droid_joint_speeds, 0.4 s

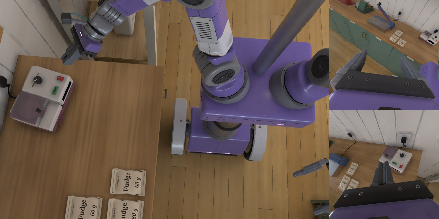R joints 65 -11 -39 131 92 35 59, 43 -616 324, 44 -66 -61, -87 -48 -11, 4. L joints 1 2 -10 138 70 42 48, 380 86 341, 41 -77 -49, -88 -48 2, 94. Torso joints 382. Camera 419 -299 1201, -27 -1 -96, -8 100 1

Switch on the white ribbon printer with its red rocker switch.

[0.06, 0.87, -0.18, 0.02, 1.00, 0.52, -0.75, 1.00, 0.00, 0.00, 0.00, 0.00, 0.00, 0.00, 0.00, 0.00, 0.000]
